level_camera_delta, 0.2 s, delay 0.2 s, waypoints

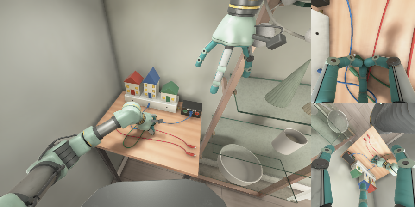R 188 203 345, 1 100 0, -100 1 -4, 142, tips 0 -82 147, 71 41 147, -71 41 147. L -20 605 464, 35 86 38, 36 26 -90, 6, tips 0 11 132, 9 -5 129, -9 -6 132. Base. Head -2 43. Camera 610, 0 68 73, 100 0 0

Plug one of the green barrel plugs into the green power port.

R500500500500500501500 L500477500500499500494t500497499i499501500m503502498 B500500500
